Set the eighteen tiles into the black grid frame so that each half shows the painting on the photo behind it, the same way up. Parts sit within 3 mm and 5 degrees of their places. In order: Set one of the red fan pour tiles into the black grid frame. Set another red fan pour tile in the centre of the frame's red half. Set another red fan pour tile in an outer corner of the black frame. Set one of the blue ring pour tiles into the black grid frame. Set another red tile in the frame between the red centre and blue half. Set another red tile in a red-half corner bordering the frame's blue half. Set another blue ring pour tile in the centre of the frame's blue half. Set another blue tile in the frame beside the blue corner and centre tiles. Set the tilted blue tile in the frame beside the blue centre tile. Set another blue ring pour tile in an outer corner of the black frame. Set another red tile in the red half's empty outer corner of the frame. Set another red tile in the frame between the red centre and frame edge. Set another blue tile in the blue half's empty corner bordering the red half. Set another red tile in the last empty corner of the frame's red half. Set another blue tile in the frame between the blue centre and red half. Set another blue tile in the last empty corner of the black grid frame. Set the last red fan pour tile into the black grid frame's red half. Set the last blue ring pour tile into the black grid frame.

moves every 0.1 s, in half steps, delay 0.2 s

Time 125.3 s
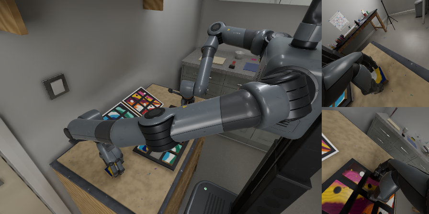C537 R542653444495599491546511588045t517515623i526576625m506576625r486542557e578549481 L455655346500600500424500565046t517484623i526422625m506422625r487460564e502572321

Rt500503500i500498500m500498500 L500496500r500500497
Rt500499500i500501500m500501500 L500490500r500500497
Rt500499500i500501500m500501500 L500472500
R502498499t500499500i500502500m500502500 L501458502r500499497
R502490499t500498500i500503500m500503500 L508454505500492500500
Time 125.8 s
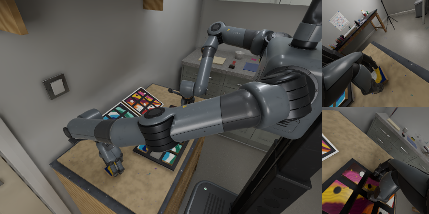C537 R542653445495599491546511588047t517513624i526577625m506577625r486542557e578549481 L454654346500600500424500566045t517484623i526422624m506423625r487460560e502572321

R502480499t500496500i500504500m500504500 L517462509500480500500
R501468502502500499500t500497500m500504500r500499502 L531476514500466500500r500499499
R503458505505506497500t500499500r500499505 L544492520499452498500
R510460517508520493500t500495500i501507500m500507500r500498506 L549500524501444497500
R517466532511534491500t500490500i501512500m500512500r500498506 L551500523502440499500
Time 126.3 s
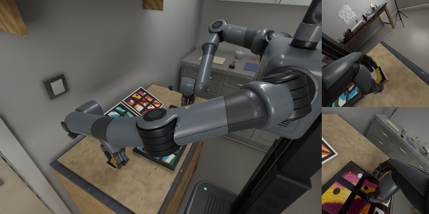C537 R542649445495599491546510588055t516510624i527581625m506581625r487542557e579546482 L458644348499600500416499554045t517484623i526422624m506423625r487459557e502568315

R524470549509550492500t500485500i502516500m500516500r500499505 L552500525500440500500
R531472561507562496500t500487500m500513500r500500504 L553500527500440500500
R535478568503566498500i501507500 L553500527500438500500
R536480569499566498500e557482529 L555500526502438499500
R537482566499566498500i500501500 L555500526503440498500
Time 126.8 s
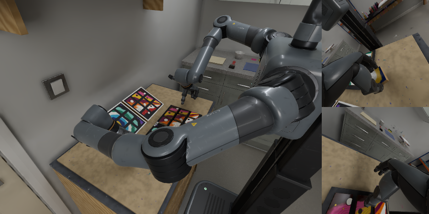C537 R549639457499600500579501561088t516494624i528598625m506599625r487540566e585541485 L474644355499600500400499496045t517484623i526422624m506423625r487458557e506571303

R534482566500566500500 L552500525503440498500
R534486566500566500500 L551502523504438495500
R534490566499566498500 L551502523506438494500
R535492567499566498500e554488512 L552504525508440493500
R533494564500564500500 L551506523508442493500
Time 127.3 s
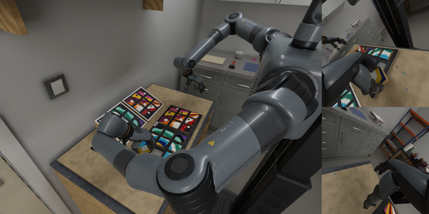C537 R558634475500600500600500502091t516493624i528600625m506600625r487540566e602538493 L489644362502600502418502442045t517484623i526422624m506423625r487458557e514572287

R529496553500552500500 L542508520506452494500
R522498541500540500500 L531508514507462496500
R511498523500524500500 L517508509505478497500
R503500510 L506506503502490499500
R499500503502502499500
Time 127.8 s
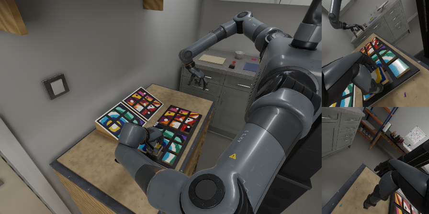C537 R566633489500600500589500454091t516493624i528600625m506600625r487540566e614537495 L500645368505600509451510413045t517484623i526422624m506423625r487458557e523569276

R500500500 L499502498
hold
hold
hold
hold
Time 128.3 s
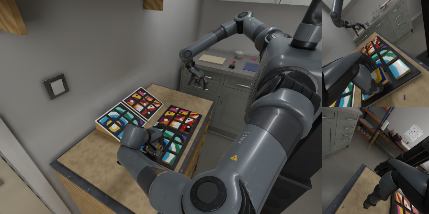C537 R566633490500600500588500452091t516493624i528600625m506600625r487540566e615537495 L501646368505599509453510412045t517484623i526422624m506423625r487458557e524569275

L502506499500502500500t500486498m500508499r500499499
L504510500
R500500500 L504514500500502500500
L502516499
L500516500
L500514500
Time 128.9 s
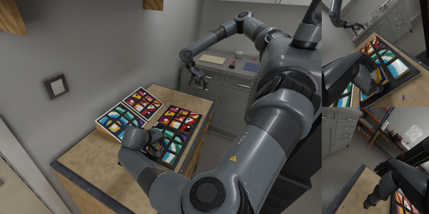C537 R566633490500600500588500452091t516493624i528600625m506600625r487540566e615537495 L501648368505599509452510413045t516484623i526422624m506422625r486457556e524570275

L500510500
L500508500
hold
L502502499
hold
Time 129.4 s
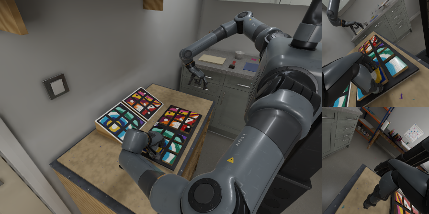C537 R566633490500600500588500452091t516493624i528600625m506600625r487540566e615537495 L501651368505599509452510413045t516484623i526422624m506422625r486457556e524572276

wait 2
Lt500493499i500503500m500504499
Lt501500500i500501500m500501500
Lt500501500i500499500m500499500
Lt500501500i500498500m500498500
Lt500501500i500497500m500497500
Lt500502500i500497500m500497500
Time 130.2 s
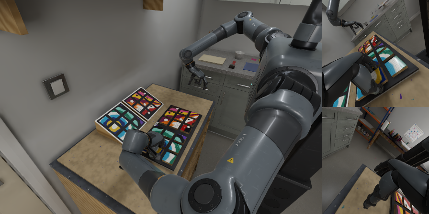C537 R566633490500600500588500452091t516493624i528600625m506600625r487540566e615537495 L501652368505599509452510413047t516486623i526422625m506422625r486457556e524572276

Lt500503500i500497500m500496500r500500501
Lm500498500r500501505
Li500499500
Lr500501505
Lm500500499r500501505
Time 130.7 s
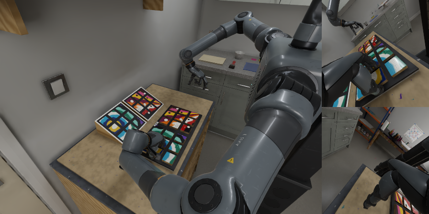C537 R566633490500600500588500452091t516493624i528600625m506600625r487540566e615537495 L501652368505599509452510413054t516488623i527418625m506418625r486457556e524572276

Lr500501505
L500496500t501500500r500501504
L500488500
L498476501
L495466503497500502500r500500501
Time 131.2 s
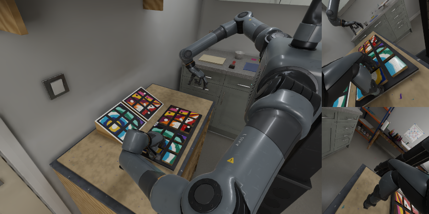C537 R566633490500600500588500452091t516493624i528600625m506600625r487540566e615537495 L501651368505599509452510413055t516489623i527418625m506417624r487459565e524572276

L479466512493500504500t500503500i500496500m500497500
L460470526489500504500
L445480532489498504500t500503500i500497500
L440490536491498505500
L453496527
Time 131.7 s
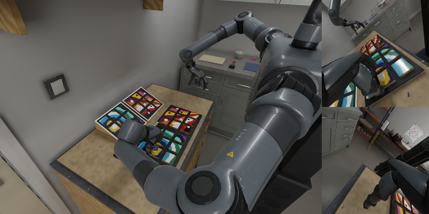C537 R566633490500600500588500452091t516493624i528600625m506600625r487540566e615537495 L498645369503600506452506413058t517490623i527416625m506416624r487459567e521569278

L476498514498500501500
L492498502
L498498501
hold
hold
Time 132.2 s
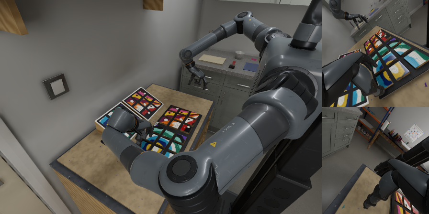C537 R566633490500600500588500452091t516493624i528600625m506600625r487540566e615537495 L487642376500600500452500412061t517492623i527414625m506414624r487459567e515571286

hold
hold
hold
L502508499
L502518499
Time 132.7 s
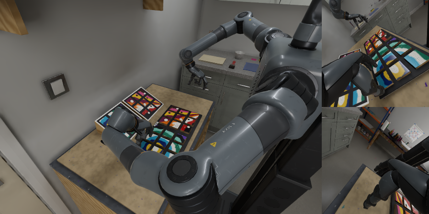C537 R566633490500600500588500452091t516493624i528600625m506600625r487540566e615537495 L486642376500600500452500412061t517492623i527414625m506414624r487459567e515571286

L502524499
L502526499
L503524501
L501518502
L502510503
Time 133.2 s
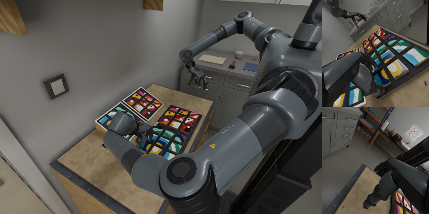C537 R566633490500600500588500452091t516493624i528600625m506600625r487540566e615537495 L487647376500600500452500412061t517492623i527414625m506414624r487459567e515574286

L503504505
L505502509
L506500510
L504498507
L502498503
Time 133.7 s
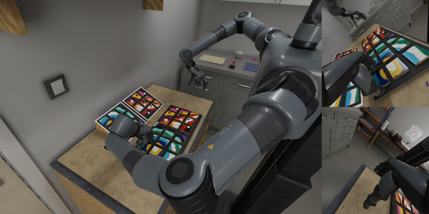C537 R566633490500600500588500452091t516493624i528600625m506600625r487540566e615537495 L487650377500600500452500412061t517492623i527414625m506414624r487459567e515575288

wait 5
L500500500
hold
L500494500
L500486500
L499476498
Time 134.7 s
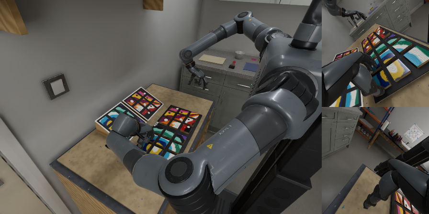C537 R566633490500600500588500452091t516493624i528600625m506600625r487540566e615537495 L488650378500600500452500412061t517492623i527414625m506414624r487459567e515575288

L498470489t500502500i500498500m500498500
L493466465t500508500i501493500m500492500
L486466436t500513500i501487500m500487500
L478466408t500513500i501488500m500488500
L476468389t500508500
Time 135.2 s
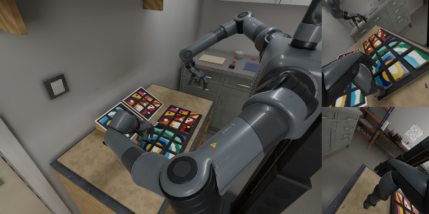C537 R566633490500600500588500452091t516493624i528600625m506600625r487540566e615537495 L487643375500600500452500412066t517494624i527412625m506412624r487459567e516571285

L474470381
L474474381500500500500
L475482382
L475488387
L478492404
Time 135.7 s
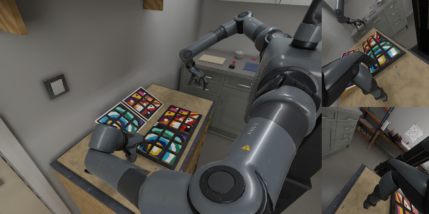C537 R566633490500600500588500452091t516493624i528600625m506600625r487540566e615537495 L481636349500600500453500412090t517507624i528400625m506400624r487459567e525558272

L482496427
L491500457
L497500483
hold
hold
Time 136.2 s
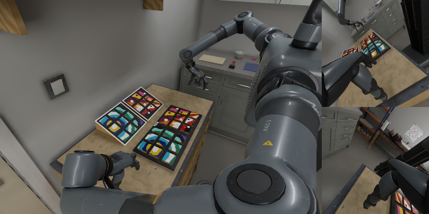C537 R566633490500600500588500452091t516493624i528600625m506600625r487540566e615537495 L475633324500600501453501412090t517507624i528400625m506400624r487459567e530551268

hold
hold
hold
hold
hold
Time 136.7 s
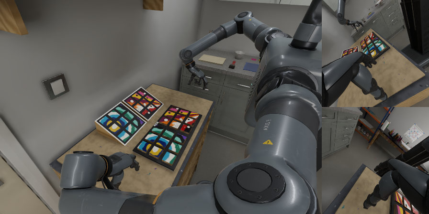C537 R566633490500600500588500452091t516493624i528600625m506600625r487540566e615537495 L475633323500600500453500412090t517507624i528400625m506400624r487459567e530551268

hold
hold
hold
hold
hold
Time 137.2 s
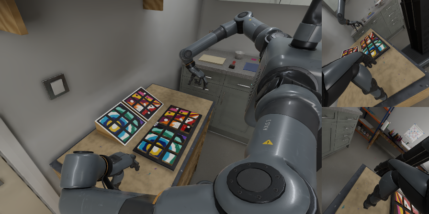C537 R566633490500600500588500452091t516493624i528600625m506600625r487540566e615537495 L475633323500600500453500412090t517507624i528400625m506400624r487459567e530551268

done
